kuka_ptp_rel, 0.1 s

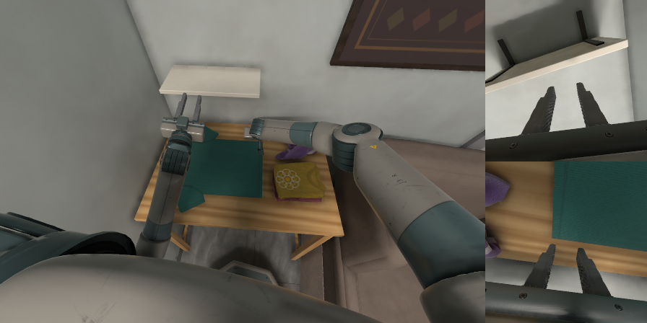R joints 72 -4 -112 55 -133 48 -103, 780 107 52, 57 10 -82, -17 98 0, 40. L joints -1 9 1 130 -19 -34 15, 634 336 352, 97 19 12, -21 96 17, 40. Torso joints 828. Base. Head 14 54. Camera 126 20 763, 56 14 -81, 25 -97 0

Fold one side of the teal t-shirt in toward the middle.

L: PTP_REL {A1 -0.85, A2 -0.10, A3 0.10, A4 -0.12, A5 0.33, A6 -0.59, A7 0.07}
